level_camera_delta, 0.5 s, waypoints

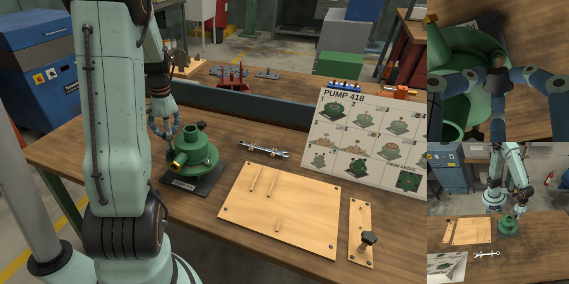R -164 489 679, 0 100 0, -33 0 94, 29, tips 0 -22 145, 19 11 146, -20 12 146. Base. Camera 653, -1 61 79, 100 2 0

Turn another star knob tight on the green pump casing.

R500499500500628500485t500512494i484491491m517489491 B500500500
